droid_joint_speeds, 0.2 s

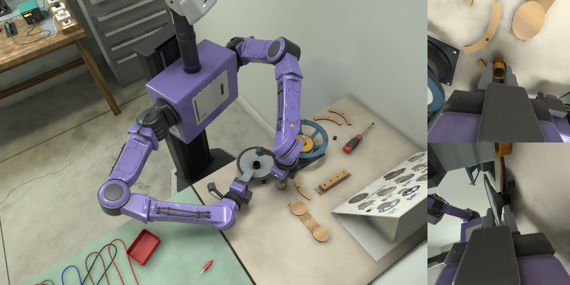R joints 95 71 68 111 5 -70 9, 410 -133 48, -20 94 -28, 6 -27 -96, 23. L joints 122 -8 53 68 -18 -84 81, 512 -79 43, 0 0 -100, 0 -100 0, 28. Torso joints 609. Base. Camera 743 -567 1000, -45 39 -80, 75 65 -10

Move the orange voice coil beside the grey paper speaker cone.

[0.00, -0.01, 0.00, 0.00, 0.00, 0.01, 0.00, 0.75, 0.00, 0.00, 0.00, 0.00, 0.00, 0.00, 0.00, 0.74, 0.000, 0.000, 0.000, 0.00]
